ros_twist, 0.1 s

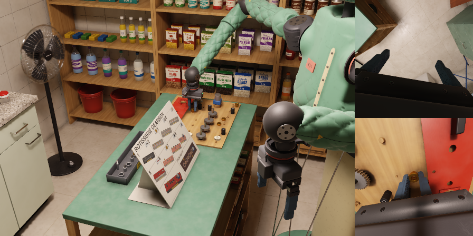R 421 -674 33, 0 0 -100, 80 -60 0, 22. L 694 579 487, 0 0 -100, 0 100 0, 110. Base. Camera 1138 1199 1135, -27 -82 -50, -94 33 -3

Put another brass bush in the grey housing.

right_twist: {linear: {x: 0.000, y: -0.002, z: 0.059}, angular: {x: 0.00, y: 0.00, z: 0.00}}
right_gripper: {position: 0.000}
left_twist: {linear: {x: 0.000, y: 0.000, z: 0.000}, angular: {x: 0.00, y: 0.00, z: 0.00}}
left_gripper: {position: 0.110}
cmd_vel: {linear: {x: 0.000, y: 0.000}, angular: {z: 0.00}}
